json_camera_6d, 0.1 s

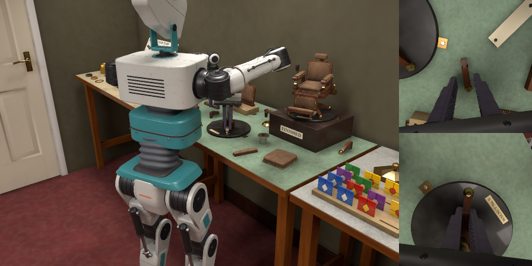R 138 -31 1858, 3 92 40, -99 -3 16, 13. L 80 -151 2063, 4 92 40, -84 -19 52, 32. Base. Camera 753, -4 -92 -40
{"right": {"position": [0.138, -0.031, 1.858], "rotation": [-0.156, 0.397, -0.905, -0.987, -0.035, 0.155], "gripper": 0.013}, "left": {"position": [0.080, -0.151, 2.063], "rotation": [-0.547, 0.358, -0.757, -0.836, -0.185, 0.516], "gripper": 0.032}, "base": [0.000, 0.000, 0.000]}

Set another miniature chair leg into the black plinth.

{"right": {"position": [0.138, -0.029, 1.858], "rotation": [-0.156, 0.396, -0.905, -0.987, -0.034, 0.155], "gripper": 0.000}, "left": {"position": [0.080, -0.146, 2.066], "rotation": [-0.547, 0.357, -0.757, -0.836, -0.186, 0.516], "gripper": 0.032}, "base": [0.000, 0.000, 0.000]}
